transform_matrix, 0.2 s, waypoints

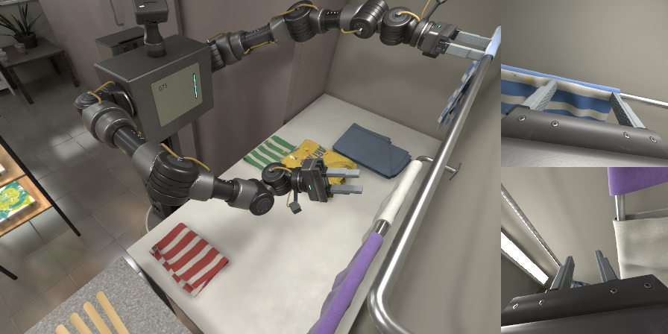R 795 -58 1183, 89 17 42, 42 8 -91, 40. L 896 315 1409, 100 -7 0, -7 -100 0, 99. Base. Camera 821 -550 1649, -39 58 -72, 81 59 4
right matrix: 0.188 0.416 0.890 0.795 -0.982 0.078 0.172 -0.058 0.002 -0.906 0.423 1.183; gripper: 0.040
left matrix: -0.003 -0.067 0.998 0.896 0.001 -0.998 -0.067 0.315 1.000 0.001 0.003 1.409; gripper: 0.099
base: 0.000 0.000 0.000

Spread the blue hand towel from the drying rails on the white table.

right matrix: 0.188 0.415 0.890 0.796 -0.982 0.077 0.172 -0.058 0.003 -0.906 0.422 1.183
left matrix: -0.002 -0.067 0.998 0.898 0.002 -0.998 -0.067 0.313 1.000 0.002 0.002 1.409
